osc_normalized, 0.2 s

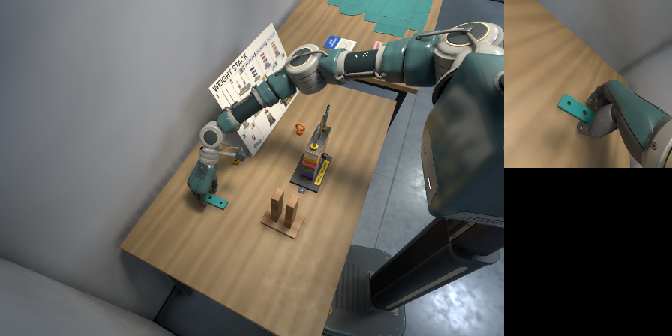R 606 -53 23, 0 0 -100, 25 97 0, 27, tips 15 18 124, 15 77 125, 6 44 74, -10 40 66, -22 39 59. Base. Camera 338 371 868, 15 -55 -82, -98 -21 -4

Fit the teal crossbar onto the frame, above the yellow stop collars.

[-0.003, 0.000, -0.037, 0.000, 0.000, 0.000, 0.42, 0.000, 0.000, 0.000, 0.000, 0.000, 0.000, 0.000, 0.000, 0.000, 0.000, 0.000, 0.000, 0.000, 0.000, 0.000, 0.000, 0.000, 0.000]
